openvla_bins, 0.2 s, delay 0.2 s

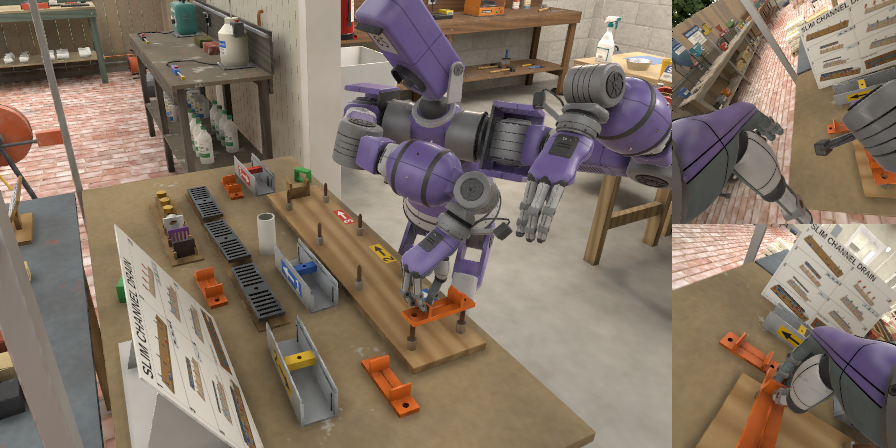R 163 145 1012, 1 88 47, -91 20 -37, 2, tips 15 37 124, 24 54 125, 6 55 125, -10 43 56. L 329 -11 884, 1 88 47, 63 -37 68, 96, tips 15 12 123, 21 -106 124, 4 -106 125, -13 -107 122. Base. Camera 728, 0 -88 -47

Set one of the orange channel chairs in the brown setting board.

127 131 131 129 139 126 0 128 128 128 128 128 128 128 128 128 128 128 128 128 128 128 128 128 128 255 128 128 128 128 128 128 128 128 128 128 128 128 128 128 128
